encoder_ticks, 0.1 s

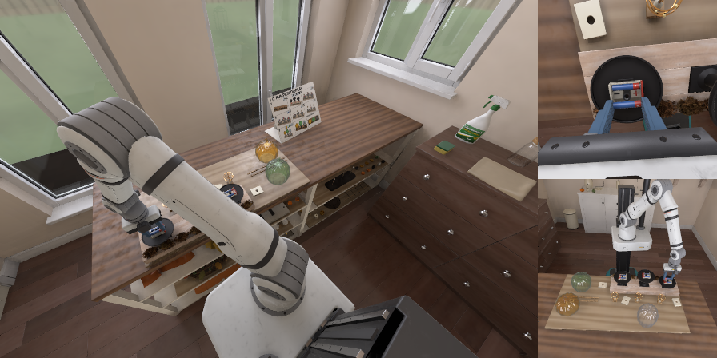R joints -28 39 108 0 33 37, 517 243 110, 1 0 -100, -15 -99 0, 43. Torso joints 543. Base. Head -40 49. Camera -17 100 791, 50 -42 -76, -64 -77 0
1729,2488,3276,2046,2421,2465,43,543,0,0,2048,1593,2606

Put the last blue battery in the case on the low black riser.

1728,2492,3277,2045,2416,2466,32,543,0,0,2048,1594,2606
